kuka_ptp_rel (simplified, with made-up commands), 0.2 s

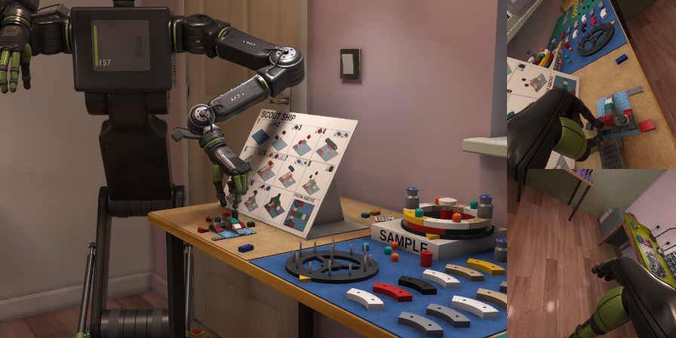R joints 75 43 -57 117 -125 99 -120, 493 -165 352, 0 0 -100, 100 0 0, 96, tips 15 -12 123, 21 106 124, 4 106 125, -13 107 122, -28 104 102. L joints 64 54 -102 110 28 -83 122, 436 308 62, 1 1 -100, -66 -75 -1, 11, tips 15 -28 124, 15 -65 125, 6 -43 73, -10 -41 64, -22 -40 58. Torso joints 474. Base. Camera 1983 328 416, -98 2 -17, 3 100 -1

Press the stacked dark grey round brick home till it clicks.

L: PTP_REL {A1 -0.13, A2 -0.13, A3 -0.03, A4 -0.11, A5 -0.11, A6 0.02, A7 0.12}
L: GRIP(10.9)
